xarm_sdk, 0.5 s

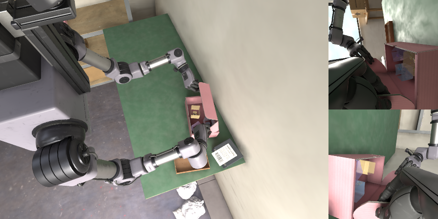R 555 -141 162, 82 13 -55, -17 99 -2, 0, tips 15 40 124, 21 53 125, 5 54 125, -12 42 56, -28 39 51. L 607 119 162, 72 -43 -54, 49 87 -3, 0, tips 15 -38 124, 21 -50 125, 5 -52 125, -12 -42 56, -28 -40 51. Base. Camera 267 -379 1057, 10 43 -90, 95 -30 -3
right.set_servo_cartesian([555.2, -140.8, 161.8, -177.5, 56.4, -168.3])
right.set_gripper_position(0)
right.move_thumb(15.0, 40.5, 123.8)
right.move_index(20.9, 52.9, 124.8)
right.move_middle(5.0, 54.2, 125.1)
right.move_ring(-11.7, 42.0, 56.5)
right.move_little(-27.6, 39.4, 51.2)
left.set_servo_cartesian([606.8, 119.3, 161.7, -177.0, 57.2, 152.9])
left.set_gripper_position(0)
left.move_thumb(14.6, -37.8, 124.0)
left.move_index(20.6, -49.9, 125.5)
left.move_middle(5.0, -51.9, 125.1)
left.move_ring(-11.7, -41.7, 56.2)
left.move_little(-27.6, -39.6, 51.4)
base.move(0.0, 0.0, 0.0)

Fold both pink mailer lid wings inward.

right.set_servo_cartesian([548.1, -124.3, 161.1, -190.8, 58.1, -184.7])
right.move_thumb(17.2, 57.5, 116.1)
right.move_index(20.0, 44.0, 120.7)
right.move_middle(5.0, 45.0, 120.0)
right.move_ring(-11.6, 42.1, 56.4)
right.move_little(-27.3, 39.2, 51.5)
left.set_servo_cartesian([584.6, 108.9, 162.6, -165.9, 58.3, 170.9])
left.move_thumb(17.7, -56.2, 117.1)
left.move_index(19.7, -40.2, 121.3)
left.move_middle(5.0, -42.8, 120.2)
left.move_ring(-11.6, -42.7, 55.3)
left.move_little(-27.5, -40.1, 50.9)
base.move(0.0, -0.1, 0.0)
